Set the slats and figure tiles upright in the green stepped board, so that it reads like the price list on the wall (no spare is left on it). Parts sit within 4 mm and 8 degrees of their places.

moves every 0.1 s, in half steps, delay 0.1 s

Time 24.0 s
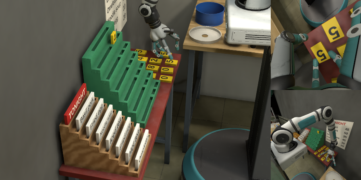C535 R533789744543590491412544517074t500455646i609464632m527536646r473536646l390464632e543641727

R510482499l499500499
R507488499l499500499
R504492499l500500501
Rl501500501
hold
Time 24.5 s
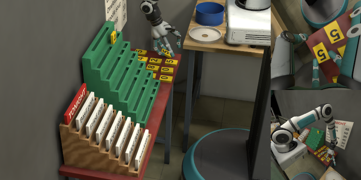C535 R534786744543590491412544517074t500455646i609464632m527536646r473536646l389464631e544638726

R503498500l500500499
hold
hold
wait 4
R501498499t500503500i498501502m497498500r502498500l497499497
R501492499t500504499i495502504r503497499l498500499
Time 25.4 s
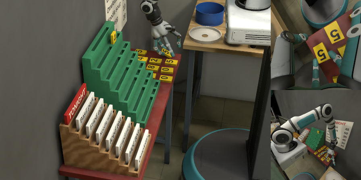C535 R535786744543590491412544517074t500455646i609464632m527536646r473536646l394465635e544637726

R502480496501500501500t500504499i494502505m497497499l499500500
R490454480504500510500t500503499i494502504m497497499r504497499l501500500
R475430461508500517500t500502500i495502504
R462420443507502520500i496501503r503498500l501500501
R457422434507502520500i496501503
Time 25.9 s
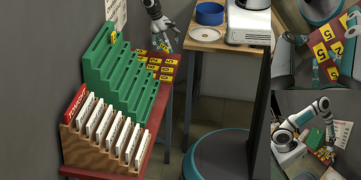C535 R529773737533594495408534519067t500461646i601467639m527534646r474533646l398467639e549623718

R451424431507502520500i498501501
R448426431506500522500i499500500
R448428431505500520500i499500500l499500499
R451428431503502521500i499500501
R451428431503502521500
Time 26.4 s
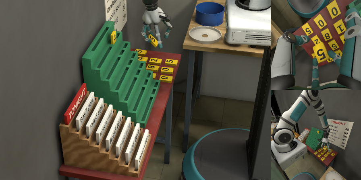C535 R515753718515599502403514522067t500461646i599468640m527533646r474533646l397467638e558605701

R451428431505500523500
R451430428505500523500i499500500
R450430430502500523500i501500499l497499498
R451428431502500523500i500500499
R451428431502500523500i500501500
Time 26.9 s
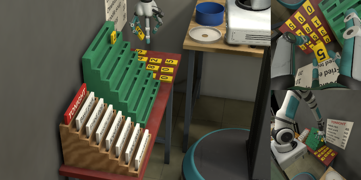C535 R501736701496600505403495522067t500461646i598468640m527533646r474533646l398467639e568596690

R448434431502500526500i499500500
R445440434500500527500
R446456441500500524500
R450474454500500521500
R463494471499498517500
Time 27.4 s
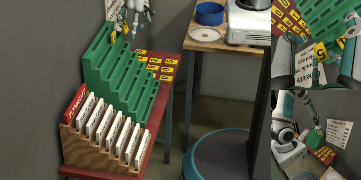C535 R486721683474596508406473522067t500461646i597468640m527533646r474533646l396466637e577591682

R478504488498498513500
R492504497
hold
hold
hold
hold
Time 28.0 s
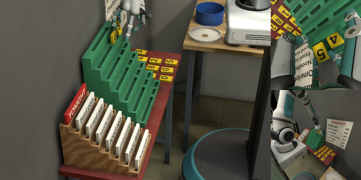C535 R481722680467594507408466522067t500461646i597468640m527533646r474533646l396466637e575592680

hold
R503498506
hold
R503498503
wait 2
R496504504
R491510505503498500500
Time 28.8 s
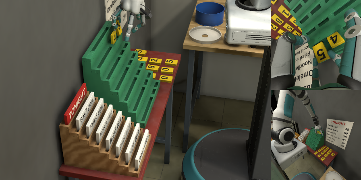C535 R481722680467594507408466522067t500461646i597468640m527533646r474533646l396466637e575592681

R491512505
R496510504500500500500
R494504505
R493500504
R494502503
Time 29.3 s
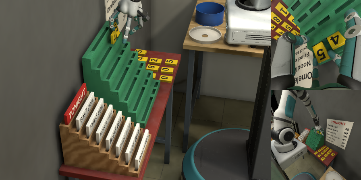C535 R478724681467594507408466521067t500461646i597468640m527533646r474533646l396466637e572594681

R501504501
R513506499
R521508497
R520510498
R516512499
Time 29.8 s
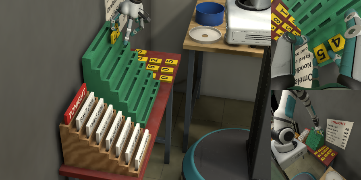C535 R480726680467594508408466521066t500461646i597468640m527533646r474533646l396466637e571594680

R508510500m497499500
R506506500
hold
hold
hold
R513502499t500499500i502500499m499499500r503500499l499500499
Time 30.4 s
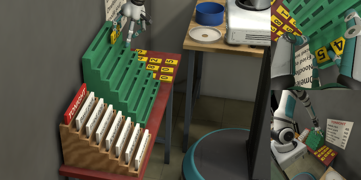C535 R481728680466594507408466521067t500461646i597468640m526534646r473533646l396466637e571594680

R523500498t500491501i506498496m503505501r498506500l496499496
R533500497t500483501i510497493m508511500r494512500l493498494
R537498496t500482501i514496490m508511500r493513500l491497492
R538498500502500496500m508510500r494510500l493497493
R539502510502502493500t500495500i506498495l493498494
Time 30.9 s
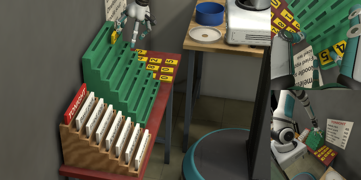C535 R487728679467594507408466521091t500446647i606465634m531543647r469543647l393466635e575592680

R539520540499504487500m502502500l496499496
R539540570499506482500
R531550582500506479500l496499496
R523552582499504482500l498499498
R519556583498504483500
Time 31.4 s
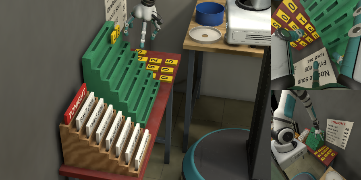C535 R497736691480598508406478524102t500441647i612464629m535548647r466548646l391465633e572594684

R516558586498506483500
R513562586498506483500l496499496
R510564585497504484500
R508566587495504486500
R508566587495504486500l498499498
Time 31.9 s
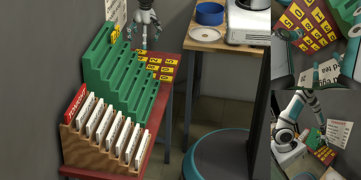C535 R501753714496600506404494529102t500441647i612463629m535548647r466548646l391465632e557605697

R508566587494504484500
R508566587494504484500
R509566584494504487500l496499496
R509566581494504487500
R506562570495504488500
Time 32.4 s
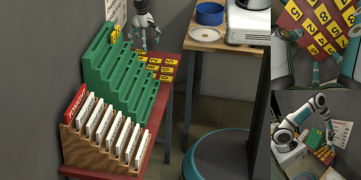C535 R503771737510599499406510532102t500441647i612463629m535548647r466548646l391465633e547623714

R502556555493504490500
R500542535496502493500
R499530520497502497500
R500514508499500499500
hold
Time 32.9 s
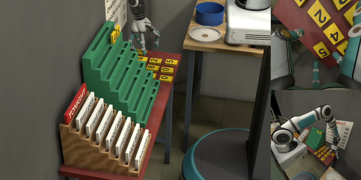C535 R503785750519598493408520534102t500441647i612463629m535548647r466548646l390465632e542640725

hold
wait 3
R501498499
R500498497
hold
hold
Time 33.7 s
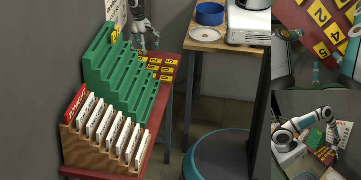C535 R503786750519598493408521533102t500441647i612463629m535548647r466548646l390465632e542641725

hold
R499508501t500503500m498497500r502497500
R494518503t500507500m496494500r504494500
R496524501500502500500t500510500m494492500r506492500
R496524501t500511500m493491500r507491500
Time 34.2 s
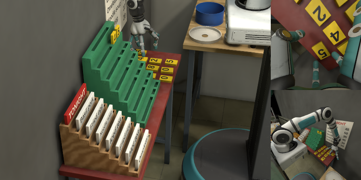C535 R502788750519598493408521534094t500446647i612463629m533545647r468544646l390465632e541643725

R499520501t500511500m493491500r507490500
R499514501t500502500m499499500r501499500l497499497
R499508501t500502500i499500501m499499500r500499500l498499498
Ri498501502r500501500
R503502500t500502500m499499500r501499500
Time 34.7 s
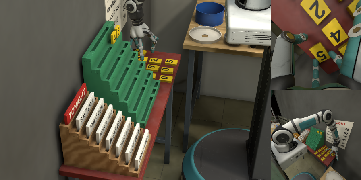C535 R501793751519598493408521534076t500455647i612463630m528537647r473537647l391465633e540648726

Ri498501502l498499498
Rt500501499m498499500
Rt500501499r501499500
R504496499i499500501
R504492499
R504486499
R507482496
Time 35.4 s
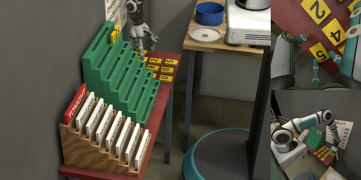C535 R502792751519598493408520534073t500457646i610464632m527536647r473536647l391465633e540647726

R509482498i501500499
R509484498
R506488497
R504492499i499500500
hold
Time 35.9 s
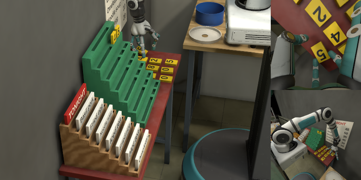C535 R503788750519598493408520534073t500457646i610464632m527536647r473536647l391464632e541643725

hold
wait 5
Rt500503499i499500501m497497499r503497499l500500499
R501496499i498501502l502500501
R501490499t500503499i497501503r503497499l503501502
R504482496t500502500i496502504l501500501
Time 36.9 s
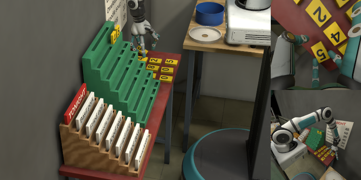C535 R503788750519598493408521534069t500460645i608465633m527535646r473534646l394466636e541643725

R505460479497500511500i495502504l499500500
R505438458495500524500i494502505
R503426438494500529500i494502504r503499500
R501426424494500527500l501500501
R498430418495500524500l503501502
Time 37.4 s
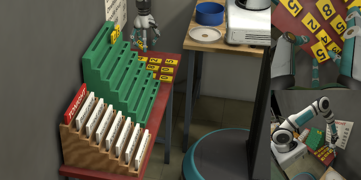C535 R503772737500599489406504534067t500461645i600468640m527534646r474533646l395466636e549623719

R497434416495500524500i498500501l502501502
R497436416497500524500l501500500
R496434415500500521500l501500500
R496434415505500520500l501500500
R496434415506498519500l503501502
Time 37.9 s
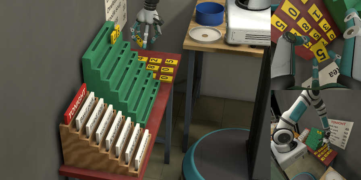C535 R501756717482598489407486534067t500461645i598468640m527534646r474533646l398467638e557607707

R496436415509498519500l504502503
R494438413513498520500
R492446410514498522500l502501501
R488452409516496523500
R482458411516496526500
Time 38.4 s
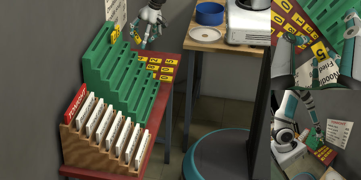C535 R499741693463593500411465529067t500461645i598468640m527534646r474533646l403469641e571594689

R476464414513496526500
R469472415510496526500
R464480419509498525500
R466492433509498519500
R471502448509500513500
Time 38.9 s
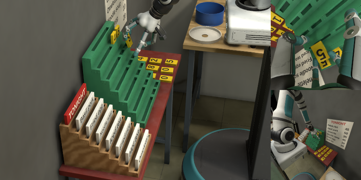C535 R490734671443582510421443522067t500461645i598468640m527534646r474533646l402469641e574593676

R478506466508502509500
R485506481505502506500
R495504494
hold
hold
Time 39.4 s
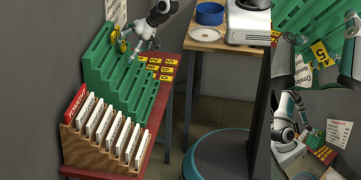C535 R485735664439578515425437519067t500461645i598468640m527534646r474533646l402469641e569596669

hold
hold
hold
R503498503
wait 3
R498506507504498504500
R494512508504494507500
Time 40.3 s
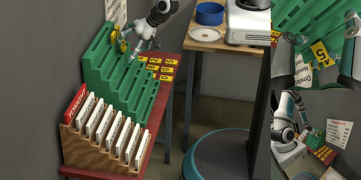C535 R485735664438577515425437519067t500461645i598468640m527534646r474533646l402469641e569596669

R494514505
R496510504501498501500
R494506505501500501500
R493502504
R494500503
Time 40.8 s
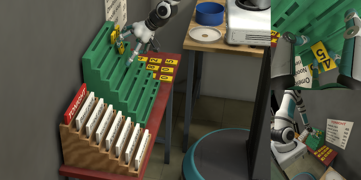C535 R483739665436575515426434515067t500461645i598468640m527534646r474533646l402468641e565599668

R501504501
R513506499
R520508498
R520510498
R514512498
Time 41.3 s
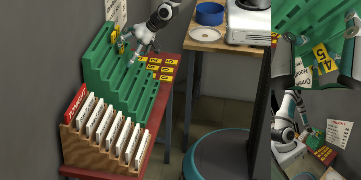C535 R485741665436575515426434515067t500461645i598468640m527534646r474533646l402468641e564600668

R507508499
R504506502
hold
hold
hold
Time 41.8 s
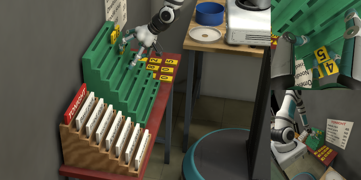C535 R486743665436575515426434515067t500461645i598468640m527534646r474533646l402468641e562601667

R504498502
R513498499t500498501i501500499m498500500r501501500l498499499
R521498497t500490501i508498495m502506500r497507500l492497495
R530496494t500483501i512496491m506512500r493512500l488496491
R534496496t500483500i512496491m508512500r492513500l488496490
R538498498497500497500i509497493
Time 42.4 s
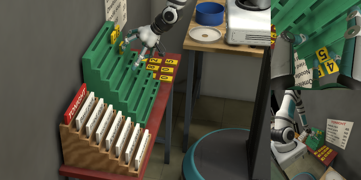C535 R490743664436575515426434515080t500453646i604466636m528539646r471538646l396466636e564600666

R544502501495498494500t500495500
R556524517491494484500
R566550537488494475500
R568564549489494470500
R568566552490496468500
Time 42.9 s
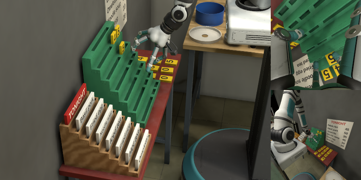C535 R503748666444582508419443517101t500441646i612464630m534547646r465547646l388464629e565599669

R566564549492498467500
R563562546495500464500
R558556540496502463500
R553552535498504464500
R549548534498504464500
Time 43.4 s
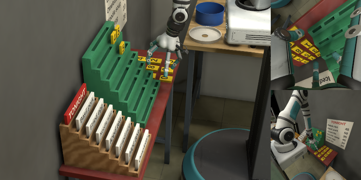C535 R521766678472596502406473519101t500441646i611464631m534547646r465547646l388463629e555605679

R545546532498504464500
R539544532495504464500
R535544530493504466500
R526542525494504470500
R517534519496502474500
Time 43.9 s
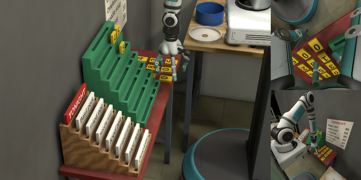C535 R533779686505600498403505522101t500441646i611464631m534547646r465547646l388463629e545616687

R508524512497502481500
R502516509498502489500
hold
hold
hold
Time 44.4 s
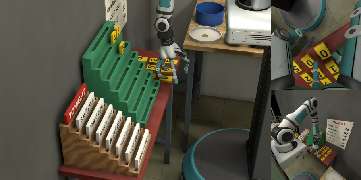C535 R535785689520598495405521524101t500441646i611464631m534547646r465547646l388463629e540624691

hold
R497510500t500504500m498497500r502497500
R494520500t500507500m496494500r504494500
R494524503t500510500m494492500r506492500
R494524503t500511500m493491500r507491500
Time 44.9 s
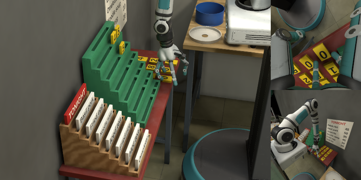C535 R534788689520598495405521524093t500446646i611464631m532544646r468544646l388463629e538626691

R497522503500500500500t500511500m493491500r507490500
R499514501t500501500i501500499m499499500r501499500l501500501
R499508501t500500499i500500499m500499500r500499500l502501502
R501504501t500499500i500501500m500501500r500501500
Ri501500499m499499500r501500500l502501502
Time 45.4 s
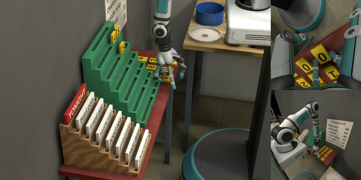C535 R533793689520598495405521524076t500454646i610464632m528537646r472536646l389464630e536631691

Rt500501500i502499498r501500500
Rt500501500
Rl501500501
R503498500
R506494500
R506488500m499500500r501500500
R506484500
